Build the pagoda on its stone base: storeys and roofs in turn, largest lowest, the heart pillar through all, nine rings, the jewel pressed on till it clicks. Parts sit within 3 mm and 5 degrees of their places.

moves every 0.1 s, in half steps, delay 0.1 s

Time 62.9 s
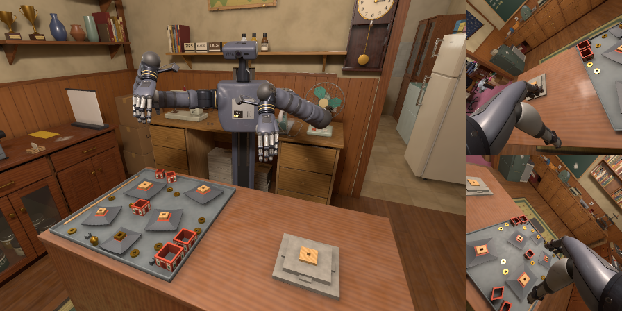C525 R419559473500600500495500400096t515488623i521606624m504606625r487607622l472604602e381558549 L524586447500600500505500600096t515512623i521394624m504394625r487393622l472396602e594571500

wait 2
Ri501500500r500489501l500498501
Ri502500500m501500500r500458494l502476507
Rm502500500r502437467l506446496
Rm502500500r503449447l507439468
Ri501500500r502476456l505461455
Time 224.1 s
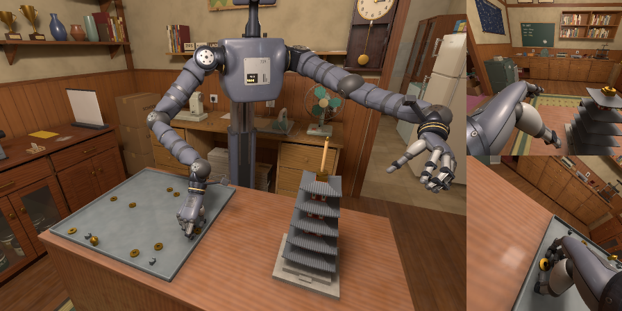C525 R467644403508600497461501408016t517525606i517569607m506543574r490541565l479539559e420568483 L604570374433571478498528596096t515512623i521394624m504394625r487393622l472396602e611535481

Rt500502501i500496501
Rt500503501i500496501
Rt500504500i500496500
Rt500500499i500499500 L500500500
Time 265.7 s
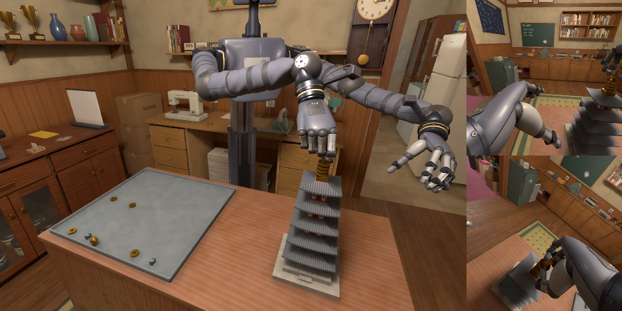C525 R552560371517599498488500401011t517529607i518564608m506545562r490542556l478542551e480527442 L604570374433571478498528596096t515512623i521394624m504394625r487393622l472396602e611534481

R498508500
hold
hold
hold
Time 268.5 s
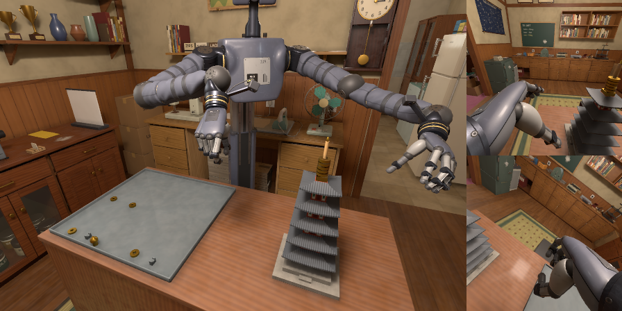C525 R486569391513599496472500404022t516521606i517573608m506544574r490540566l479539560e418536460 L604570374433571478498528596096t515512623i521394624m504394625r487393622l472396602e611535481

R390542549502508502500e411476577
R390544549502508502500e417466581
R392548551502508502500e425458583
R394550551502510502500
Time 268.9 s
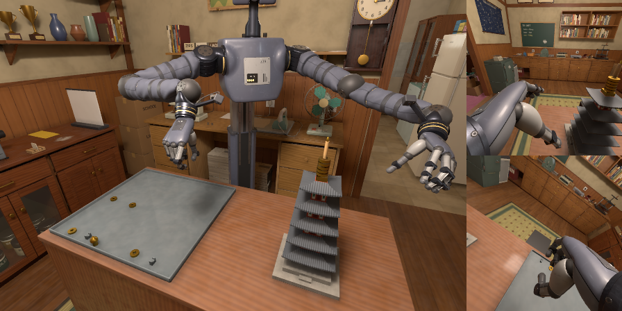C525 R461579402512599496466500406022t516521606i517573608m506544574r490540566l479539560e400529478 L604570374433571478498528596096t515512623i521394624m504394625r487393622l472396602e611535481

R394552551502510502500
R396554551500508502500
R396556551500508502500
R398558551502510502500
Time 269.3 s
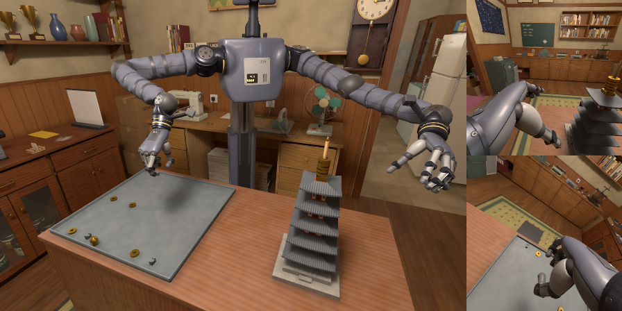C525 R437591413510599496460500408022t516521606i517573608m506544574r490540566l479539560e390516494 L604570374433571478498528596096t515512623i521394624m504394625r487393622l472396602e611535481

R400562551502510502500
R404566551500508502500
R406570553500508504500
R410576553502510504500
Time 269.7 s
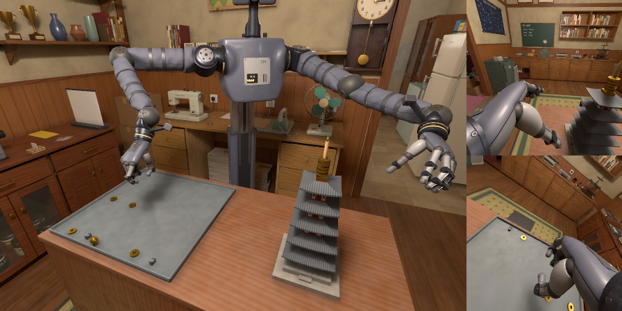C525 R412608426508600496453500412022t516521606i517573608m506544574r490540566l479539560e388507501 L604570374433571478498528596096t515512623i521394624m504394625r487393622l472396602e612535481

R418582551502510502500
R428588550500508502500
R444588544500508502500
R462580536500508502500
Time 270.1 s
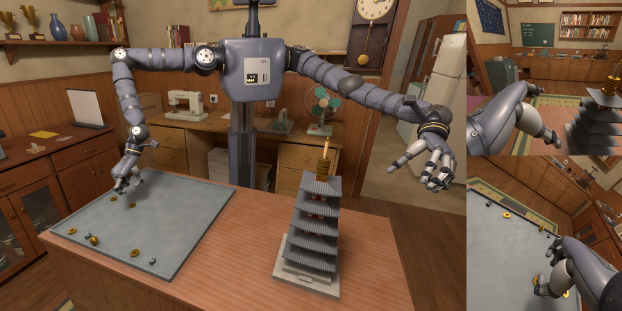C525 R398627436506600496447500415022t516521606i517573608m506544574r490540566l479539560e388511499 L604570374433571478498528596096t515512623i521394624m504394625r487393622l472396602e612535481

R478568528500506502500
R492552518
R500534510
hold
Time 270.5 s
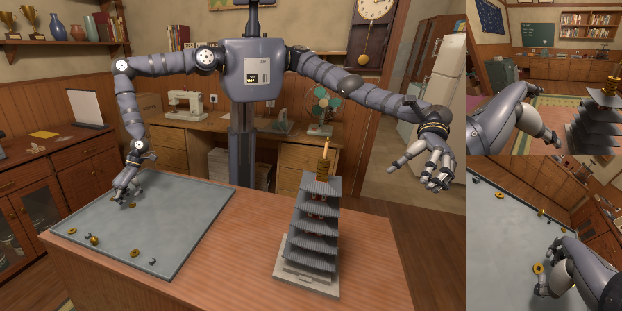C525 R396637439506600496446500416022t516521606i517573608m506544574r490540566l479539560e389519497 L604570374433571478498528596096t515512623i521394624m504394625r487393622l472396602e611535481

R500502500
hold
hold
R500508500
R500518500
